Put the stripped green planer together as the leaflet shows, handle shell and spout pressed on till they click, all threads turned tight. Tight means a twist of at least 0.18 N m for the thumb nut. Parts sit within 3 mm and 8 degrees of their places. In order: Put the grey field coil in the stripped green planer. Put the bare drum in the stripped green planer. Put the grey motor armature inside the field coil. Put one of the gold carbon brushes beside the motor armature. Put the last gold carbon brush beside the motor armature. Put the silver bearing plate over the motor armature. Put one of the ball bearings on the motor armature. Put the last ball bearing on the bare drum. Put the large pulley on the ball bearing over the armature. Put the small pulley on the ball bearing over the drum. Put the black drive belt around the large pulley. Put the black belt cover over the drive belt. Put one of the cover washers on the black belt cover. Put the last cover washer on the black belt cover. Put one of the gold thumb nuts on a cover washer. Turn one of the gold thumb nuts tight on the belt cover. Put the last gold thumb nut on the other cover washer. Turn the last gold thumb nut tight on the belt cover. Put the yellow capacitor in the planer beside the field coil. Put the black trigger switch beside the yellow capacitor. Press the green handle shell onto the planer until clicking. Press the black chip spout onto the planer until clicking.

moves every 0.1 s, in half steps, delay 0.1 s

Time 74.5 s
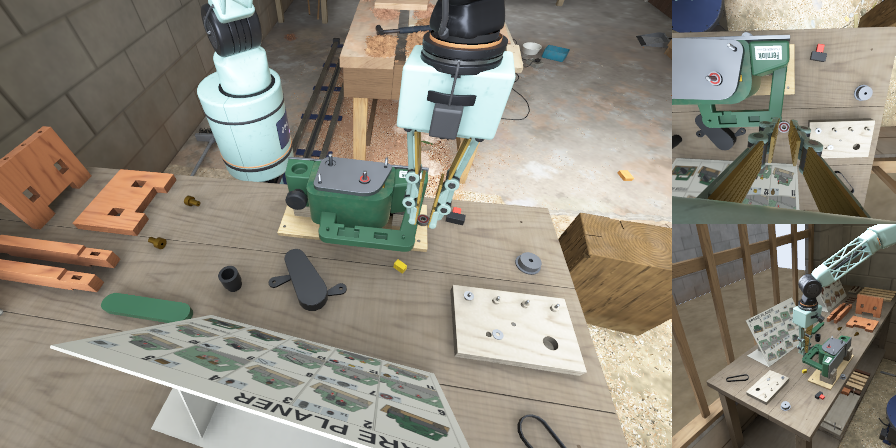C551 R531600344499600491595498468019e472459440

R426458573
R424458573
R424456573
R424458573
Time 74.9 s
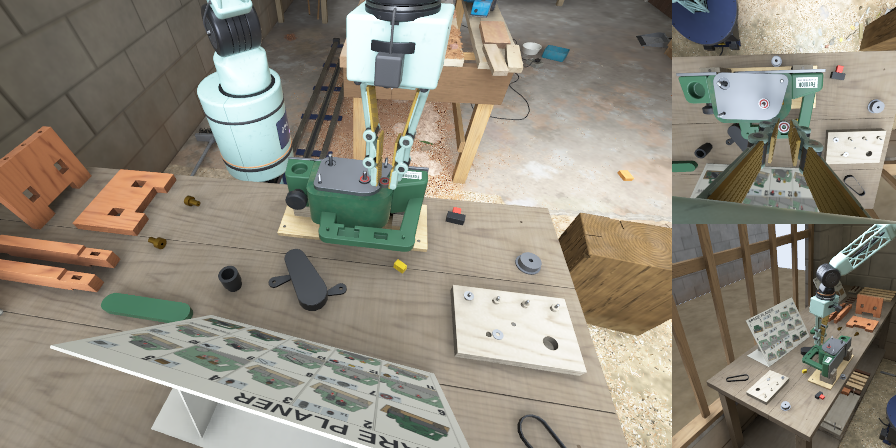C551 R516591359499600491595498468019e460447455

R424462573
R423468576
R433488567
R451526546
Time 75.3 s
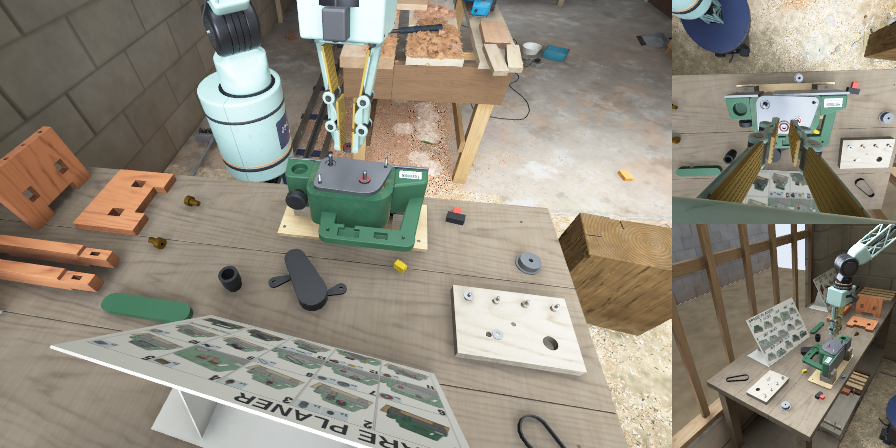C551 R500584375499600491595498468019e448438470

R472550525
R488552510
R499532502
hold
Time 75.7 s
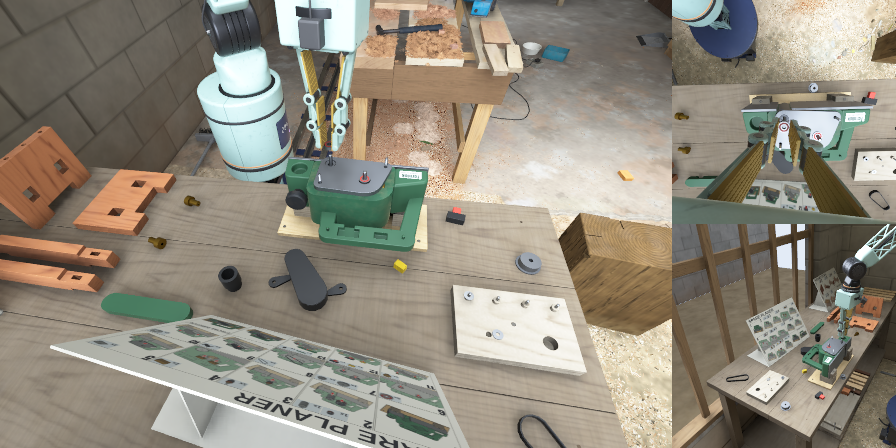C551 R495592380498600493595500468019e448438468

hold
hold
hold
R500506500
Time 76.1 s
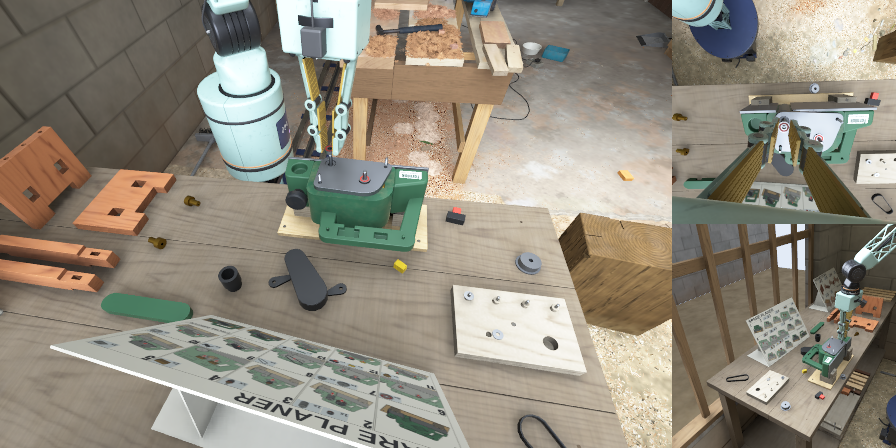C551 R495594380497600493595500468019e449439467

R500512500
R499514498
R500514500
R500520500
